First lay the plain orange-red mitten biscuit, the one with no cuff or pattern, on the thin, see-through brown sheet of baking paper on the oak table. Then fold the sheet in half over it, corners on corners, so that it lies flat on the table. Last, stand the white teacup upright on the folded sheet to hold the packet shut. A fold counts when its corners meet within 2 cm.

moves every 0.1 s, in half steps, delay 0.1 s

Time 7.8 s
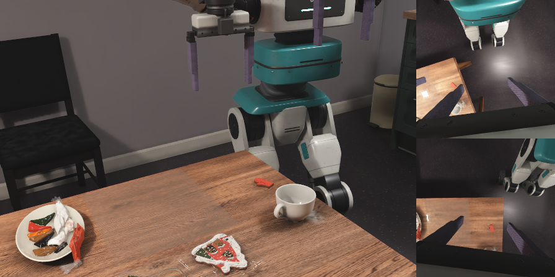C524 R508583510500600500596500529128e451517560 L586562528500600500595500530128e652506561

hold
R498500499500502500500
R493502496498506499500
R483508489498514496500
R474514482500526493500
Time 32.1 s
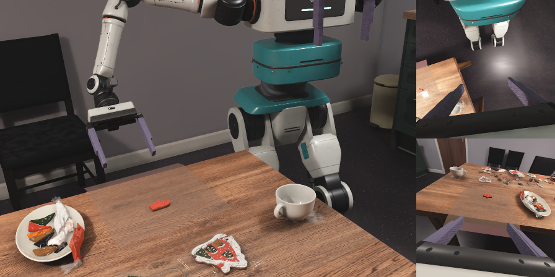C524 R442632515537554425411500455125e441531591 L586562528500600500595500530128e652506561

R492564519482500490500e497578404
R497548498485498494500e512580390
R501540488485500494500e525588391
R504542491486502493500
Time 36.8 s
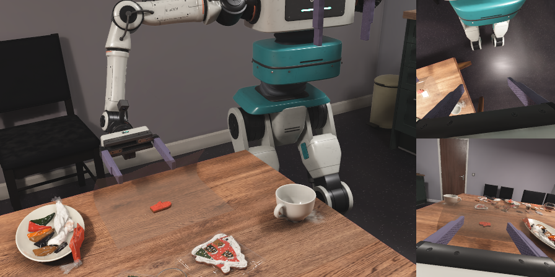C524 R460626480544519412411500455125e443545568 L585562528500600500595500530128e652506561

R516510472509500504500
R515512471511500505500
R514514473511500505500
R512516475511500505500
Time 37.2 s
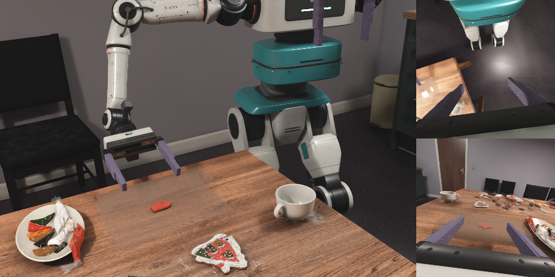C524 R464628474544527414411500455125e443545568 L585562528500600500595500530128e652506561

R512516475510500507500
R511516476508500506500
R512514479508500503500
R506508487
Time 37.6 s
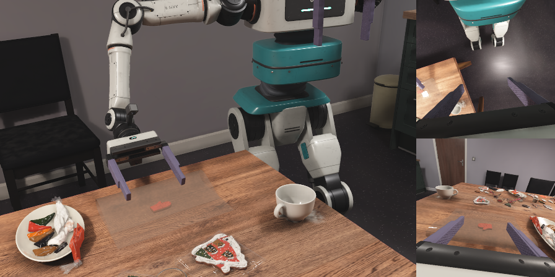C524 R466631469543534416411500455125e444546567 L585562528500600500595500530128e652506561

R501502496502500501500
hold
hold
hold
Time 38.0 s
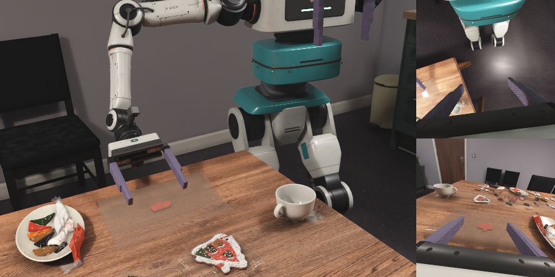C524 R467632467542536417411500455125e444546566 L585562528500600500595500530128e652506561

hold
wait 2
R506504492
R510506482
R512508479500502500500
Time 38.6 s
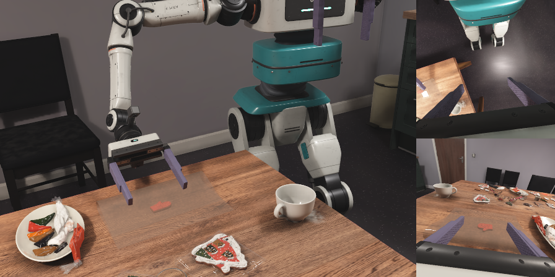C524 R468633466542536417411500455125e444547565 L586562528500600500595500530128e652506561

R511508481
R509506480500502500500
R509506480
R509508480500502500500
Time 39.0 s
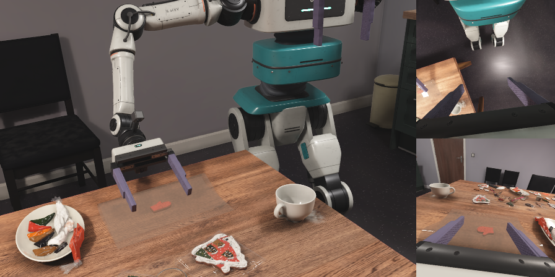C524 R470634461541536416410500456125e445550563 L585562528500600500595500530128e652506561

R511508481
R511508481
R510508482500502500500
R505504489
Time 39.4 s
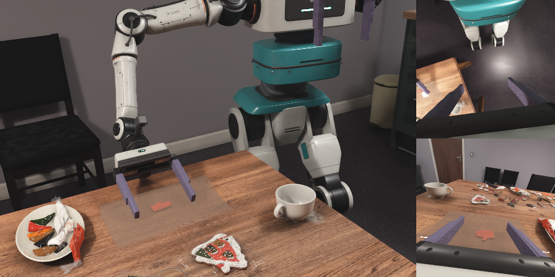C524 R472636457541536416410500456125e447553560 L585562528500600500595500530128e652506561

hold
hold
hold
hold
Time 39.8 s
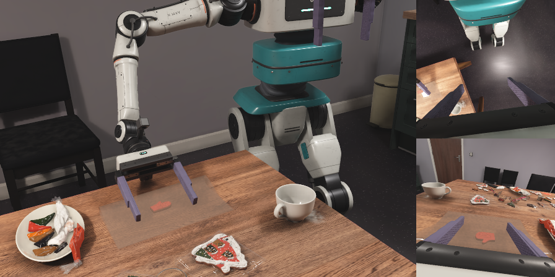C524 R473636456540536416410500457125e447553560 L585562528500600500595500530128e652506561

hold
hold
R502482501
R503462499502500501500
